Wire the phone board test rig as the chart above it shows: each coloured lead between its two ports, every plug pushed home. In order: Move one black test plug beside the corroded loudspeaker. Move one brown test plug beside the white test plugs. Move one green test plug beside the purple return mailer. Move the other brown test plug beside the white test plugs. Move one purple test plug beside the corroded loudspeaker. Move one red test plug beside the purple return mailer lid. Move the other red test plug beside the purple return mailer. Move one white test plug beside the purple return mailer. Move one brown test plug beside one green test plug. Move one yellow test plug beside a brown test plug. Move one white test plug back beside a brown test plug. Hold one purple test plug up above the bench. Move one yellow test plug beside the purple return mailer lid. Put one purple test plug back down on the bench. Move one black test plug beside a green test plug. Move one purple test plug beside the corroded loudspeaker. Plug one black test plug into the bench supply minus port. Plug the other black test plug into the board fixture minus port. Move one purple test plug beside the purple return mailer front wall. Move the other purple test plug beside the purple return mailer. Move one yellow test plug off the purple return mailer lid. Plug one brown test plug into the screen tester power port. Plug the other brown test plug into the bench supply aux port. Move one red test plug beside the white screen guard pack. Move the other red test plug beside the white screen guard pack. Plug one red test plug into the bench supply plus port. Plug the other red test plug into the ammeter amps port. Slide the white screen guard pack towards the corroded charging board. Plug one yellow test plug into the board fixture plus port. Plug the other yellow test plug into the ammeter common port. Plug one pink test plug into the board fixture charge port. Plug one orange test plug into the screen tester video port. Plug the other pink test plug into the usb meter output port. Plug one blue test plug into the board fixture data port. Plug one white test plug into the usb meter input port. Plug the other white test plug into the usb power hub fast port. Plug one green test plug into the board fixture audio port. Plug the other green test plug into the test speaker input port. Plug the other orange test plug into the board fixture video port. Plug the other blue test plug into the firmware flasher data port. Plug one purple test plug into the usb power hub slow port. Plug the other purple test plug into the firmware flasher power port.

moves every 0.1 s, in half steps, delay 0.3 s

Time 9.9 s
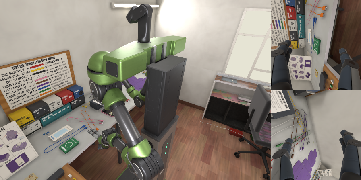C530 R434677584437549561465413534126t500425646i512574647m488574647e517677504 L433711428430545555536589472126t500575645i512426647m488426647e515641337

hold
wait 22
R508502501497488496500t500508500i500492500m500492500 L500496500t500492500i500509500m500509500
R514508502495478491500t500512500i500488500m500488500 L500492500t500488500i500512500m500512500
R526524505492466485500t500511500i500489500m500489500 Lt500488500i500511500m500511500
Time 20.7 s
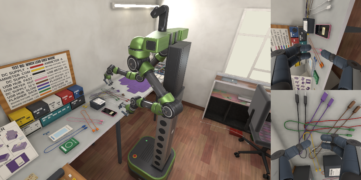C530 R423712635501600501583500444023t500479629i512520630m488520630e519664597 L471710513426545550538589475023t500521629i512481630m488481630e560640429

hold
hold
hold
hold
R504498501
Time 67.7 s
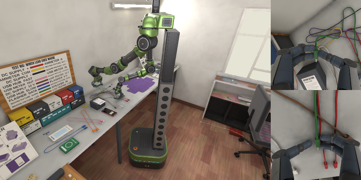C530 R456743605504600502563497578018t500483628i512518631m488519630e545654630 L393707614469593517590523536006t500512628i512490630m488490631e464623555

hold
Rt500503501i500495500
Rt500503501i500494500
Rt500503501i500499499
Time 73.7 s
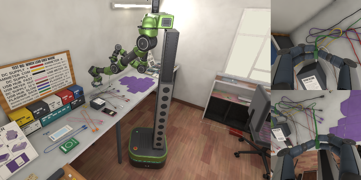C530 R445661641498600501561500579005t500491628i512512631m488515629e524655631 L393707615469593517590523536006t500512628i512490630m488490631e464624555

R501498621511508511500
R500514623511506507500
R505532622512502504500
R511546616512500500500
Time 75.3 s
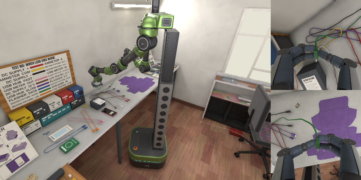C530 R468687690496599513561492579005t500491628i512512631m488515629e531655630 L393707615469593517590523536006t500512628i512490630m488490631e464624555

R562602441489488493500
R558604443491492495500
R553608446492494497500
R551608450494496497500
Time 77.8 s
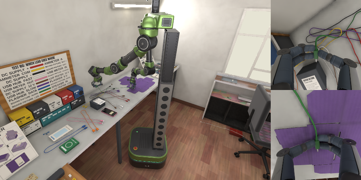C530 R496743668504600503551496586007t500490627i512513630m488515629e542653612 L393707614469593517590523536006t500512628i512490630m488490631e464624555

Rt500491504
Rt500492504
R500500498t500492504
R501494496
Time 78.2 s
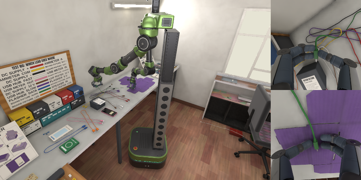C530 R496742668503600503551496586020t500482627i512519631m488519631e542653612 L393707615469593517590523536006t500512628i512490630m488490631e464623555

R501482496t500493504
R499464494500498500500
R495438489500494500500t500498502
R486424470500486500500t500504498
R466428437500468500500t500506498
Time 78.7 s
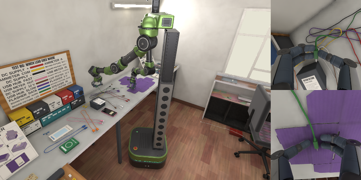C530 R496742668503600502551496586024t500478629i512519630m488519631e542653611 L393707615469593517590523536006t500512628i512490630m488490631e464623555

R446446404500452500500
R431468378500438500500t500503499
R422484367500432500500
R421494363498430500500
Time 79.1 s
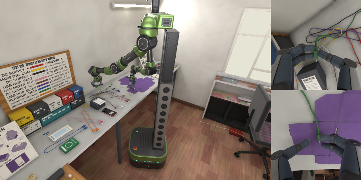C530 R495733666503600503547496588026t500475631i512519630m488519631e545652608 L393707615469594517590523536006t500512628i512490630m488490631e464624555

R421498365498430502500
R426502371498434502500
R436508389498444502500
R454518417498458502500
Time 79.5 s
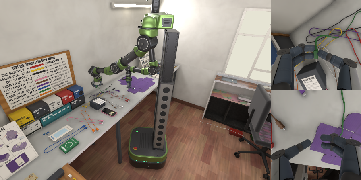C530 R482727645503600505511495599022t500479630i512519630m488519631e554652615 L393707614469593517590523536006t500512628i512490630m488490631e464624555

R473522446496474501500
R487516472
R496508487
hold
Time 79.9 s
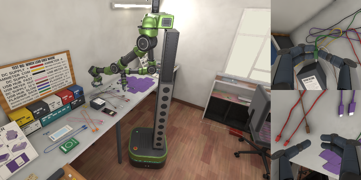C530 R471728626501600506478495597022t500479630i512519630m488519631e550653625 L393707615469593517590523536006t500512628i512490630m488490631e464624555

R500500498500500500500
hold
hold
hold
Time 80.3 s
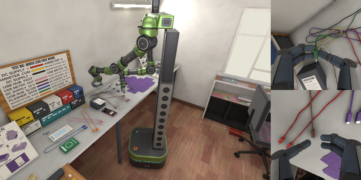C530 R469731623501600504472496596022t500479630i512519630m488519631e547654626 L393707615469593517590523536006t500512628i512490630m488490631e464624555

R501516494500504500500
R501532490500508500500
R502546488500508500500
R501552490500508500500
R501548492
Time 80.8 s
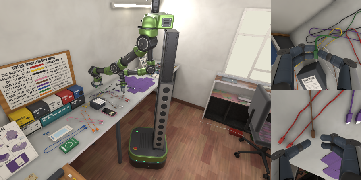C530 R469731623501600504472496596022t500479630i512519630m488519631e547654626 L393707614469593517590523536006t500512628i512490630m488490631e464624555

R501542496
R500532498
R502526498
R502516498
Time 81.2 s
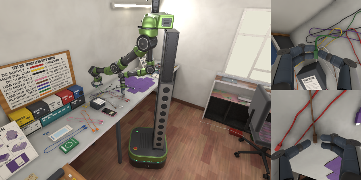C530 R469739621502600504477496597022t500479630i512519630m488519631e545654627 L393707614469593517590523536006t500512628i512490630m488490631e464624555

hold
hold
R502510502t500498503
hold
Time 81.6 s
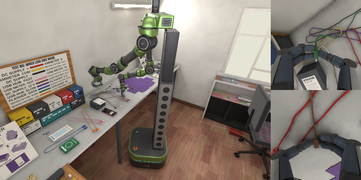C530 R469743621501600504477497597021t500481628i512519630m488519631e544654627 L393707614469593517590523536006t500512628i512490630m488490631e464624555

Rt500497504
Rt500502503i500495500m500495500
hold
Rt500502502m500495500
Rt500503502i500495500m500495500
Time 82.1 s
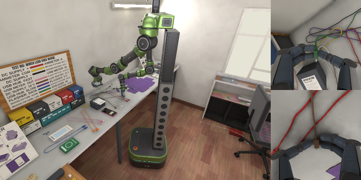C530 R469743621501600503477497597020t500482627i512519630m488519631e543654627 L393707614469593517590523536006t500512628i512490630m488490631e464623555

Ri500495500m500495500
Rt500502502m500495500
Rt500497502i500498500m500499500
Rt500500501i500499499m500499499
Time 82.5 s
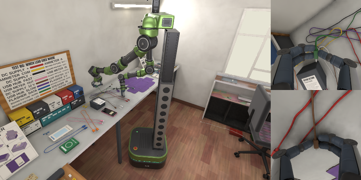C530 R469743620501600503477497597012t500484627i512514630m488514631e543654627 L393707614469593517590523536006t500512628i512490630m488490631e464623555

Rt500503499i500497498m500497498
Rt500506498i500496498m500495497
hold
hold
hold
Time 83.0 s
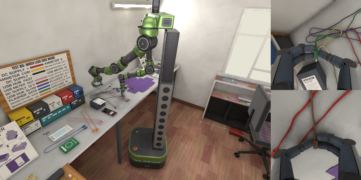C530 R468743621501600504477497597009t500485627i512511630m488511630e543654627 L393707614469593517590523536006t500512628i512490630m488490631e464623555

hold
R504494501
R502482500
R496458501
R488434500500502500500t500502500i500497499m500497499
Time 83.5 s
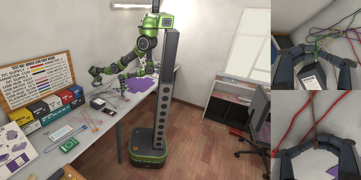C530 R468744621501600504477496597006t500487626i512511629m488511629e543654627 L393707614469593517590523536006t500512628i512490630m488490631e464623555

R476408497500506500500
R467392492500512500500t500503499i500496498
R460386479500520500500t500504498m500496498
R460390463500530500500t500505498i500495498
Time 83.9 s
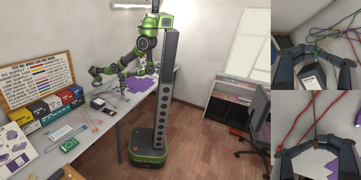C530 R467737621501600504478496597007t500487627i512511630m488511630e545654627 L393707615469594517590523536006t500512628i512490630m488490631e464624555

R468408433500536500500t500506497m500495497
R476428406500540500500i500494497
R483454383500542500500m500494498
R486476373500542500500
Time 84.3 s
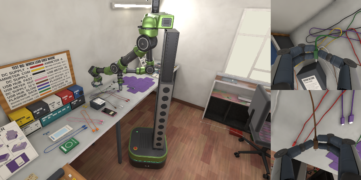C530 R461719618502600504490496599007t500487627i512511630m488511630e544654627 L393707615469594517590523536006t500512628i512490630m488490631e464624555

R484500371500544502500
R486524375498546502500
R499556397498548502500
R516584421498546502500
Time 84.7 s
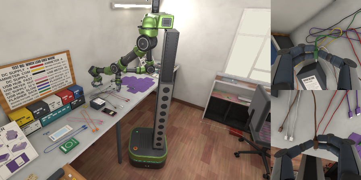C530 R458712603503600505510495599006t500487627i512511630m488510631e544654630 L393707615469593517590523536006t500512628i512490630m488490631e464624555

R533606448498538502500
R543614465498528502500
R541610477
R534598484500508502500
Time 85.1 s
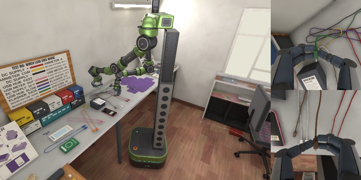C530 R457721584504600504538495592006t500487627i512511630m488510631e541655632 L392707614469593517590523536006t500512628i512490630m488490631e464624555

R521576491
R513554494
R506532497
Rt500503499i500496498m500496498
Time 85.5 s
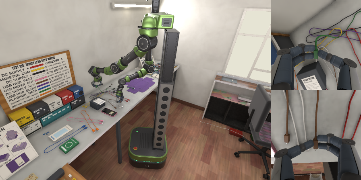C530 R463738580504600503547496588006t500487627i512511630m488510631e541654633 L393707614469593517590523536006t500512628i512490630m488490631e464624555

hold
hold
hold
Rt500502499i500498499m500498499
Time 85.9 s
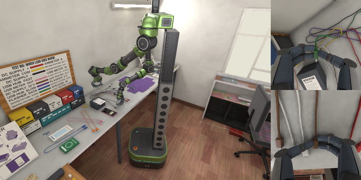C530 R464743579504600503547496588006t500487627i512511630m488510631e540655633 L393707614469593517590523536006t500512628i512490630m488490631e464624555

Rt500501500i500499500m500499500
Rt500499500i500502500m500501500
Rt500497500i500503500m500503500
Rt500496500i500504500m500504500
Rt500491501i500509500m500511500
R500500498t500489502i500510500m500512500
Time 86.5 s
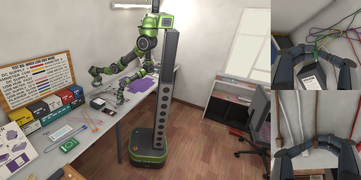C530 R464743579504600503547496588008t500486628i512512631m488511631e540655633 L393707614469593517590523536006t500512628i512490630m488490631e464624555

Rt500488502i500509499m500510499
Rt500490503i500503500m500503500
Rt500492503m500499500
Rt500493503i500498500
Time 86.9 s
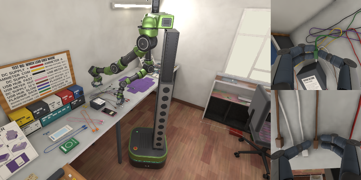C530 R464743579504600503547496588024t500479627i512521631m488521631e540655633 L393707614469593517590523536006t500512628i512490630m488490631e464624555

R502500498t500494503
R502492498i500499500
R502480498t500495503
R500460502t500497503
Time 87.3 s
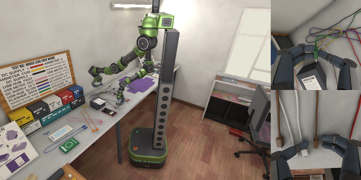C530 R464743579503600502547496588030t500474628i512522630m488522631e540655633 L393707615469593517590523536006t500512628i512490630m488490631e464624555

R499436508500498500500t500503500
R494426533500490500500t500507499
R487428571502478500500t500507498
R478444608502466498500
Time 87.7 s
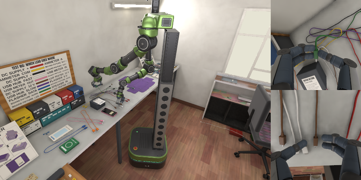C530 R464739579504600503547496588035t500470631i512522630m488522631e541654633 L392707614469593517590523536006t500512628i512490630m488490631e464624555

R473466632502458498500
R471484644502454498500
R469494649502454500500
R468498651504452501500
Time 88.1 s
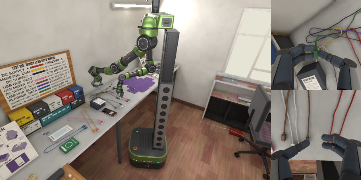C530 R461728591503600503536496593028t500477630i512522630m488522631e546654633 L393707614469593517590523536006t500512628i512490630m488490631e464624555

R468498653504452501500
R470500653504452499500
R470498655504452499500
R471500649504454499500
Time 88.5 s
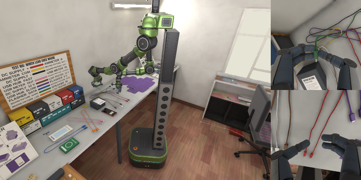C530 R456727615502600505510495599027t500477630i512522630m488522631e543654628 L393707614469593517590523536006t500512628i512490630m488490631e464624555

R474502640504458499500
R479510614504464499500
R486518581504474499500
R492520547
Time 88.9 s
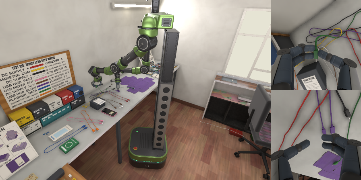C530 R452727637500600506487494599027t500477630i512522630m488522631e531655629 L393707614469593517590523536006t500512628i512490630m488490631e464624555

R497514522502492500500
hold
hold
hold
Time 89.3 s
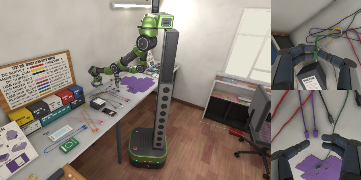C530 R448730653500600507471493595027t500477630i512522630m488522631e522654633 L393707615469594517590523536006t500512628i512490630m488490631e464624555

hold
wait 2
L502498498499486496500
L504498499497472492500
L504496499496460485500
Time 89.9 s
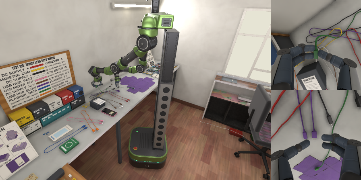C530 R448731654499600508470493595027t500477630i512522630m488522631e521654633 L393707615469593517590523536006t500512628i512490630m488490631e464624555

L504496497496454483500
L505494495498452482500
L512496487499452480500
L528502469495458475500
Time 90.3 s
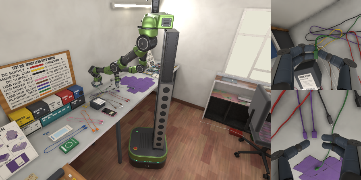C530 R448731654499600508470492595027t500477630i512522630m488522631e521654633 L393707615472595511585520549006t500512628i512490630m488490631e463623556

L549512450492466471500
L568522438490476470500
L583528434489484472500
L596530442491490477500
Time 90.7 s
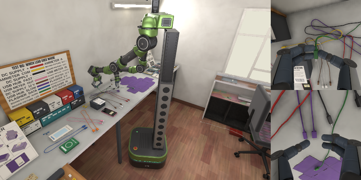C530 R448731654499600508470493595027t500477630i512522630m488522631e521654633 L395708612482598503572511569006t500512628i512490630m488490631e462622556

L605532453492496483500t500495498i500505498m500505497
L613534468494500487500i500505497m500506497
L619538481t500494497i500506497
L624540496t500495497i500505497
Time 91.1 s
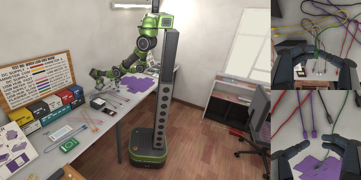C530 R448731654499600508470493595027t500477630i512522630m488522631e521654633 L406712603495600497566506575006t500512628i512490630m488490631e470631550

L622544506500502498500t500496498i500504498m500504498
L619550515504502501500
L612556521
L605568516
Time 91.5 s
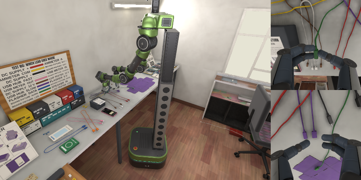C530 R448731654499600508470493595027t500477630i512522630m488522631e521654633 L427719600501600494567504575005t500512628i512490630m488490631e484642544

L596576508502500502500
L577582496502498502500
L556578489
L534566488502498502500
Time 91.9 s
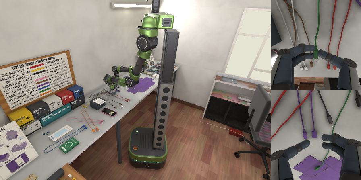C530 R448731654499600508470493595027t500477630i512522630m488522631e521654633 L445728603500600495567503574005t500512628i512490630m488490631e497648540

L517550490
L509530495
hold
L502504498
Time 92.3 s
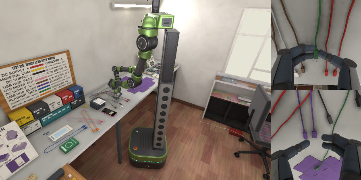C530 R448731654499600508470492595027t500477630i512522630m488522631e521654633 L454741602499600496566504575005t500512628i512490630m488490631e502650538

hold
hold
R500514500
R500532502500502500500 Lt500499500i500501499m500501499
R499548504 L502498498t500504501i500496500m500496499
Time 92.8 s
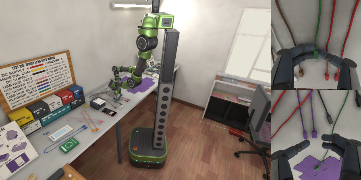C530 R448731654499600508470492595027t500477630i512522630m488522631e521654633 L454743601499600496566504575005t500512628i512490630m488490631e502650538

R502552502 L502492498t500507502i500492500m500492500
R502548502 L502476498t500508502i500492500m500492500
R502540500 L500458498
R502532498 L499430492500498500500i500498500m500498500
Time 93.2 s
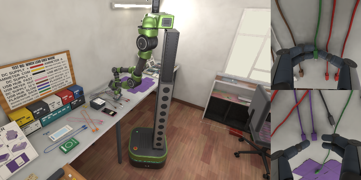C530 R448735654500600508470493595027t500477630i512522630m488522631e519654634 L454743601499600496566504575007t500513628i512489630m488489631e502650538

R502524498 L499412480500496500500t500501500
R502516498 L493412443500492500500
L486422407500488500500t500499500
L480436376498484500500
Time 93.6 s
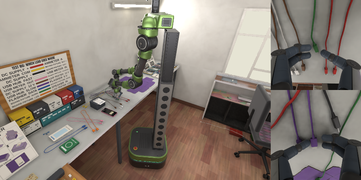C530 R448743655500600507470493595026t500478629i512522630m488522631e517653635 L454736601499600496566504575022t500520630i512481630m488481631e504651536

Rt500497503 L477444364498482500500
Rt500496504 L477448362498482500500
Rt500496505 L481452368498482500500
Rt500495505 L484462391498486500500
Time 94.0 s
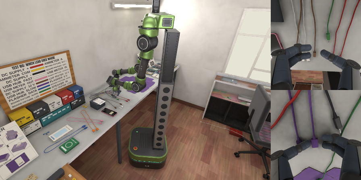C530 R448743654499600507470493595025t500480627i512522630m488522631e516653635 L453724589499600496562503579021t500520630i512481630m488481631e511654527

Rt500495506 L488472418498490500500
L492484451498494500500
Rt500494506 L495490475
L499496492
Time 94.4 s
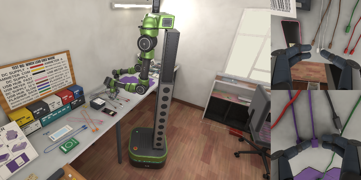C530 R448743654499600507470493595025t500480627i512522630m488522631e516653636 L449716566499600496553503585021t500519630i512481630m488481631e519655520

Rt500493505
Rt500493505
Rt500492505
Rt500492506
